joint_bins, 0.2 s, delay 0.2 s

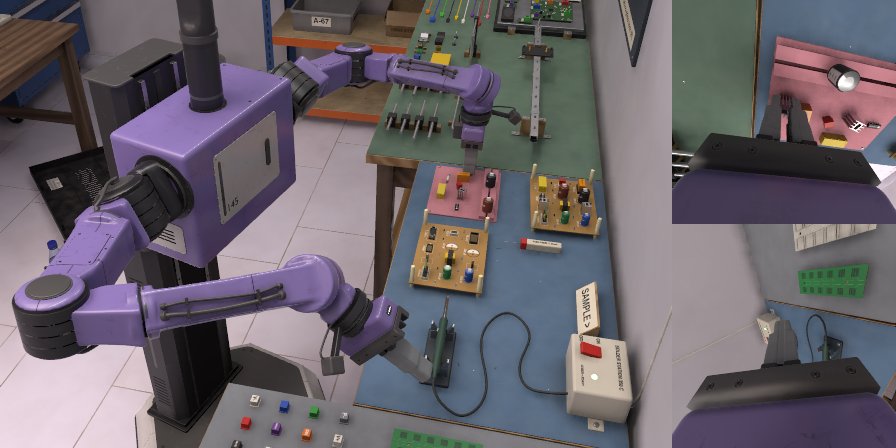R joints 115 70 68 118 52 54 120, 594 -246 953, 74 21 -64, -62 -17 -77, 0. L joints 151 102 33 108 -59 -119 -112, 401 495 826, 0 0 -100, 28 -96 0, 14. Torso joints 639. Base. Camera 835 -920 1748, -39 70 -60, 87 49 -1

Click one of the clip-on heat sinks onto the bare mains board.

128 128 128 128 128 128 128 0 127 126 134 130 136 121 134 0 128 128 128 128
